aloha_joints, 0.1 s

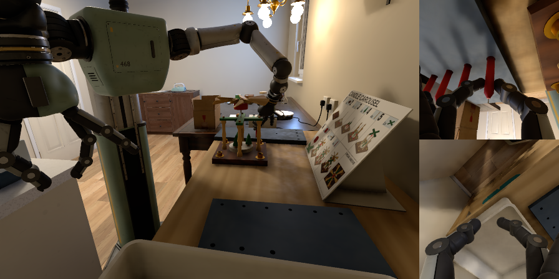R joints 122 56 -123 99 -81 17 44, 522 -383 241, 0 1 -100, 10 99 1, 23, tips 0 -21 145, 23 102 129, 0 19 147, -23 102 129. L joints 112 58 -148 95 -77 19 -157, 346 492 80, -46 7 -88, -9 -100 -3, 10, tips 0 15 145, 23 -96 135, 0 -12 147, -23 -93 137. Torso joints 764. Base. Camera 867 -437 371, -64 70 -32, 74 67 -5
[1.957, 1.016, -2.581, 1.661, -1.342, 0.331, -2.745, 0.08, 0.000, 0.015, 0.145, 0.023, -0.096, 0.135, 0.000, -0.012, 0.147, -0.023, -0.093, 0.137, 2.135, 0.982, -2.151, 1.722, -1.418, 0.293, 0.775, 0.18, 0.000, -0.021, 0.145, 0.023, 0.102, 0.129, 0.000, 0.019, 0.147, -0.023, 0.102, 0.129, 0.764, 0.000, 0.000, 0.000]

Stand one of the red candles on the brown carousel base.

[1.999, 1.029, -2.581, 1.677, -1.380, 0.337, -2.754, 0.00, 0.000, 0.010, 0.143, 0.023, -0.090, 0.139, 0.000, -0.004, 0.144, -0.023, -0.092, 0.138, 2.136, 0.983, -2.151, 1.722, -1.418, 0.293, 0.776, 0.18, 0.000, -0.021, 0.146, 0.023, 0.103, 0.130, 0.000, 0.019, 0.147, -0.023, 0.103, 0.130, 0.764, 0.000, 0.000, 0.000]
